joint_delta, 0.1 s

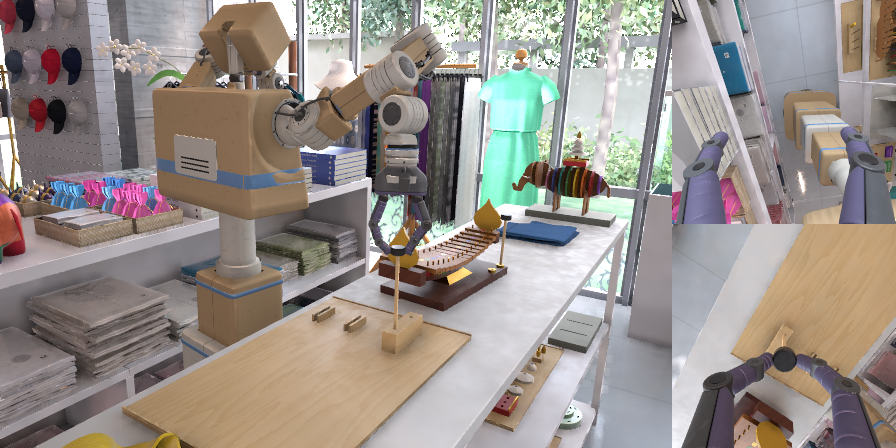R joints 150 49 49 108 62 25 -38, -107 -637 208, -8 -7 -99, -62 78 0, 22, tips 0 -19 145, 0 19 146. L joints 130 35 -104 117 -84 32 -100, 333 240 255, 0 0 -100, 0 -100 0, 126, tips 0 75 146, 0 -74 147. Torso joints 564. Base. Camera -876 -1210 498, 70 67 -25, 69 -72 1

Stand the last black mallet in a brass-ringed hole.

R512461470477524555528485t500511496i500483494
